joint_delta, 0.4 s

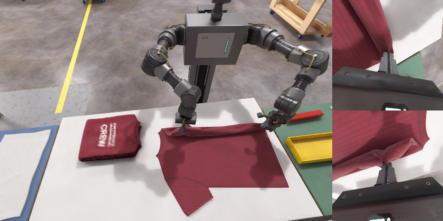R joints 103 17 -119 83 -71 25 -20, 548 -185 108, -18 0 -98, -8 -100 1, 4. L joints 100 27 -128 82 -69 28 -158, 514 304 59, -32 0 -95, -83 48 28, 3. Torso joints 719. Base. Camera 1098 -256 956, -61 -4 -79, -2 100 -3

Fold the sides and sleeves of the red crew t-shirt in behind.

R456454463383505544434497 L479473484443498529470498 B500500500
